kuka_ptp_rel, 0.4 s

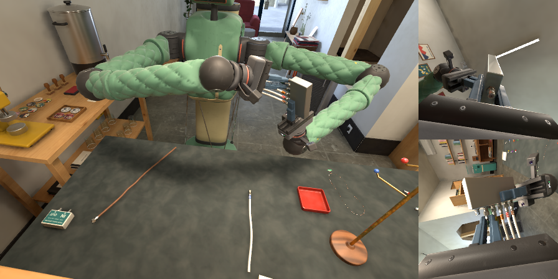R joints 89 18 -74 96 -35 45 32, 664 277 1162, -40 90 -20, 15 -15 -98, 7. L joints 92 69 -109 118 79 84 91, 685 324 1119, 19 -32 93, -59 72 37, 22. Torso joints 524. Camera 1231 133 1407, -75 -8 -65, -14 99 3

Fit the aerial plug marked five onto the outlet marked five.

R: PTP_REL {A1 -0.90, A2 0.31, A3 0.59, A4 0.75, A5 0.53, A6 -0.50, A7 -0.43}
R: GRIP(0.3)
L: GRIP(0.1)
